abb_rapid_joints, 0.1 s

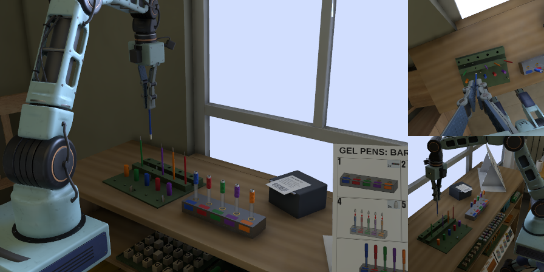R joints -14 25 3 80 -1 75 25, 539 147 254, 1 0 -100, -15 -99 0, 4. Torso joints 283. Camera -509 -759 644, 78 52 -34, 56 -83 -1
MoveAbsJ [-14.2,24.6,2.5,80.2,-1.0,74.8,25.3], vmax, fine, tool0;
g_MoveTo 4.2;
Set_torso [282.7];

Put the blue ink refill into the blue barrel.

MoveAbsJ [-11.8,21.2,2.1,82.4,-0.9,76.3,21.7], vmax, fine, tool0;
g_MoveTo 0.1;
